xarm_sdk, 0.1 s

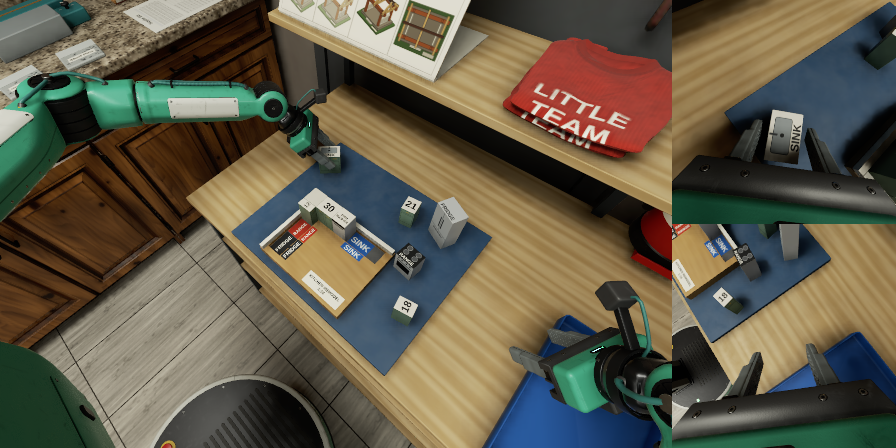R 602 -285 175, 19 41 -89, 91 -42 0, 58. L 747 291 63, 40 -42 -81, -73 -68 0, 58. Base. Camera 344 -158 691, 35 39 -85, 69 -72 -5
right.set_servo_cartesian([602.2, -285.1, 175.1, 179.8, -27.1, 65.1])
right.set_gripper_position(448)
left.set_servo_cartesian([747.0, 290.8, 62.8, 179.9, -35.4, -46.9])
left.set_gripper_position(451)
base.move(0.0, 0.0, 0.0)

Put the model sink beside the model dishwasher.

right.set_servo_cartesian([602.6, -285.2, 174.7, 179.9, -27.1, 65.0])
left.set_servo_cartesian([747.9, 290.9, 62.7, 179.9, -35.4, -46.9])
left.set_gripper_position(211)
base.move(-0.1, 0.0, 0.0)
